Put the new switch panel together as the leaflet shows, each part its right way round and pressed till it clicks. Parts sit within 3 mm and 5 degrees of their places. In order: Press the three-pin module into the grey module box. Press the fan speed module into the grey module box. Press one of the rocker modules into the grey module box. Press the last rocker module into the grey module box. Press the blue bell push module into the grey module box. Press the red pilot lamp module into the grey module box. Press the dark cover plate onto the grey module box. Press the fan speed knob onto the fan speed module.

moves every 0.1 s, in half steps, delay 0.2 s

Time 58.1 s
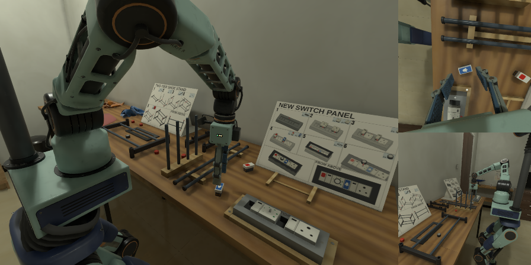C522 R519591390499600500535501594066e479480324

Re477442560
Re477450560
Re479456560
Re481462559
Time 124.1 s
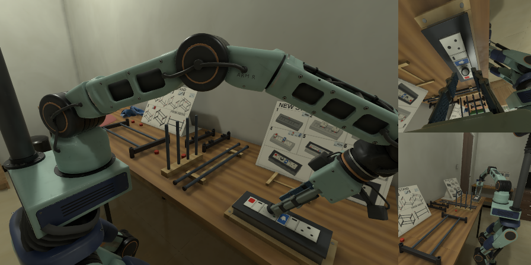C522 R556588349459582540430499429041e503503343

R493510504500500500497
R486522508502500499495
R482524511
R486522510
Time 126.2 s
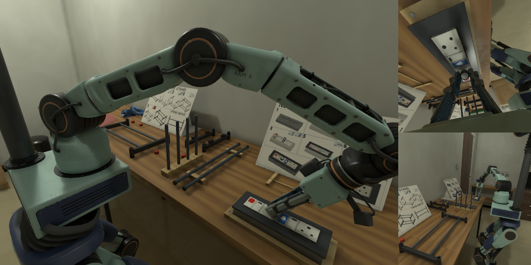C522 R552592351459582541429500429024e502500344

R497496505481500482500
R497496503477500477500
R495496504474500474500e455418533
R495494504474500474500
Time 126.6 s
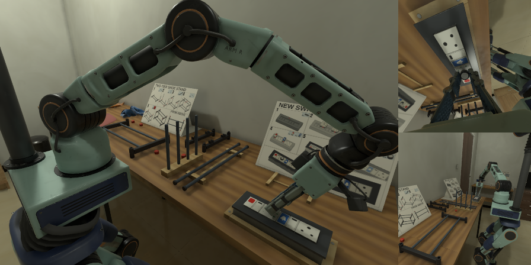C522 R552591352470591530429500429024e497486349

R495496505474500474500
R495498505475500476500
R493498506477500477500
R495498505480500481500
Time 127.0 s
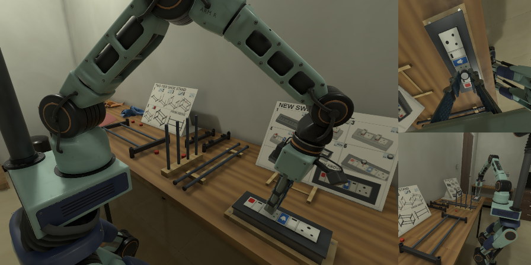C522 R551590353489599511429500429024e487471358

R497498503486500487500
R498500501490500492500
hold
hold
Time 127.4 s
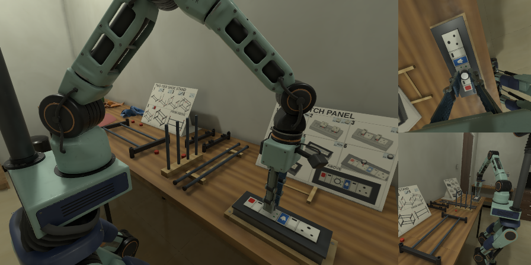C522 R550590354500600500429500429024e481465364

hold
hold
hold
R501500502
R501502502
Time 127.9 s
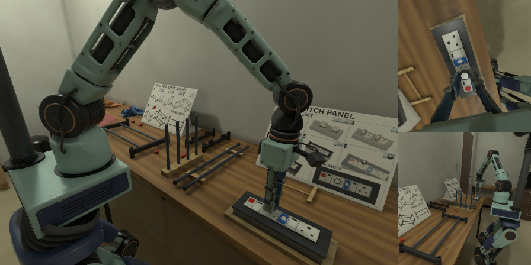C522 R550590354500600499430500429024e481465364

R501504502
R500504500
R500504500
R500504500
R500504500
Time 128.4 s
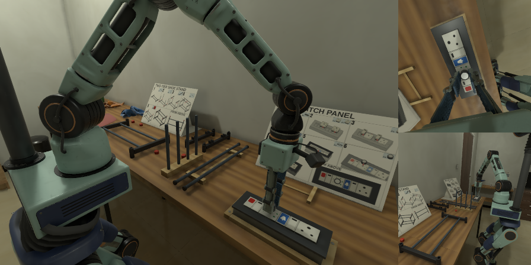C522 R550591354500600499430500429024e481466364

R500504500
R500504500
R500500500
hold
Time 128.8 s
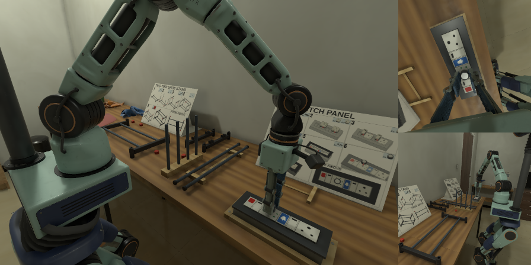C522 R550592354501600499430500429024e482466364

hold
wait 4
R501502502
hold
hold
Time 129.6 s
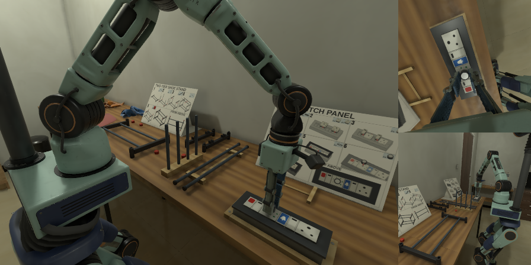C522 R550591354500600499430500429024e482466364

R500502500
R502502499
hold
hold
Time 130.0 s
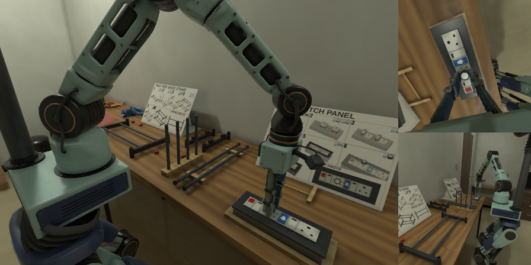C522 R550592354500600499430500429024e482466364

R499500498
hold
hold
R498502501
hold
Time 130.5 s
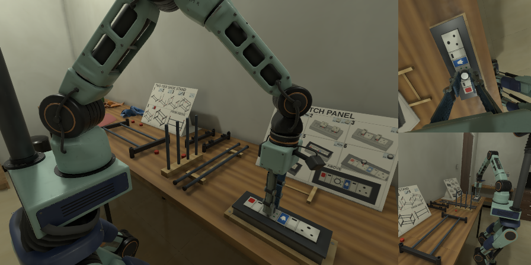C522 R550592354500600499430500429024e482466364

hold
hold
R500502500
hold
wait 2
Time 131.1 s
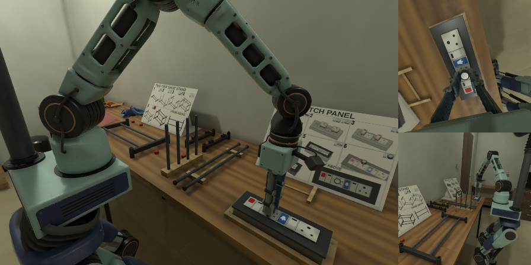C522 R550592354500600499430500429024e482466364

R500502500
R500508500
R500512500
R500514500
R500518500
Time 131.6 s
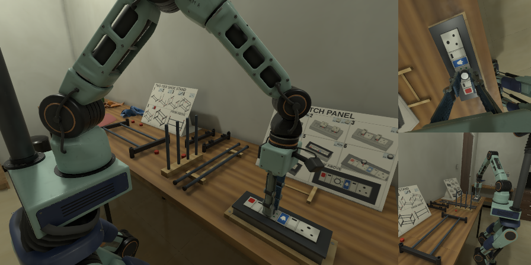C522 R550593354501600499430500429024e483467364

R500522500500500500500
R500522500
hold
R500524500
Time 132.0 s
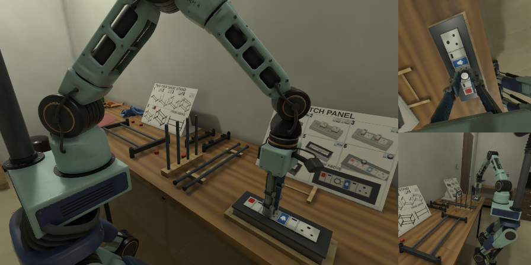C522 R550594354501600499429500429024e483467364

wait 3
R500512500
R500502500500500500513
R500500500
hold
hold
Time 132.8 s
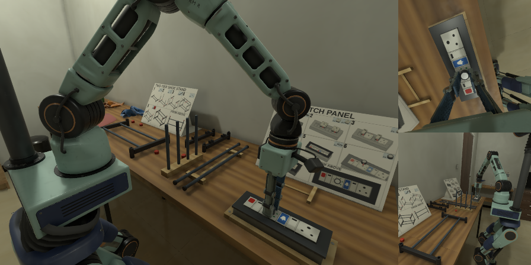C522 R550594354501600499429500429037e483467364

R500496500
R500480500
R500460500500500500519
R500434500
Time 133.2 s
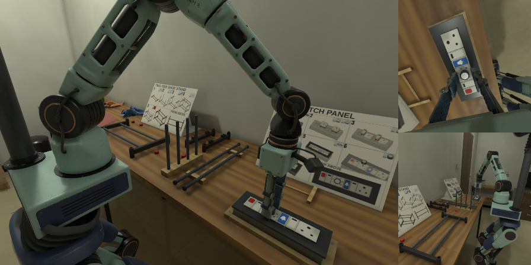C522 R550592354501600499429500429037e482466364

R500420500500500500535
R500416500
R500422500501500502524
R500440500
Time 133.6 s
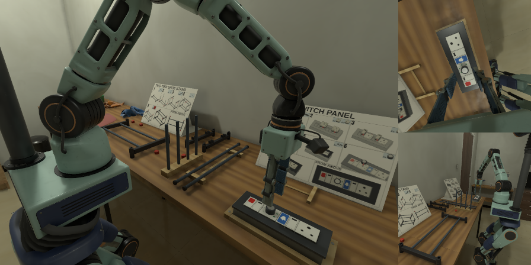C522 R550578354501600499429500429063e474460365

R502462501
R502482501
R500496500
hold
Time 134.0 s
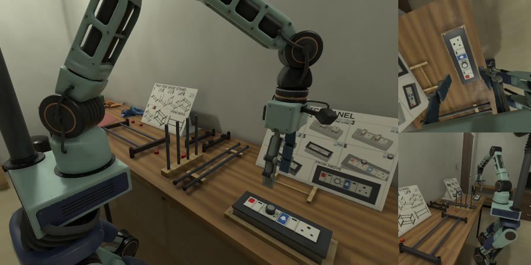C522 R550566354501600499429500429080e471458366

hold
hold
hold
hold
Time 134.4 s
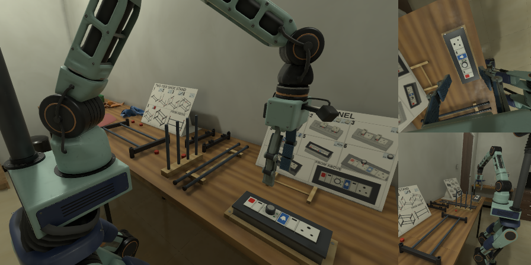C522 R550566354501600499429500429080e471458366

hold
hold
hold
hold
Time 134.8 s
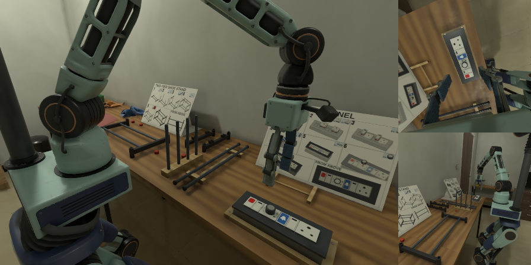C522 R550566354501600499429500429080e471458366

done
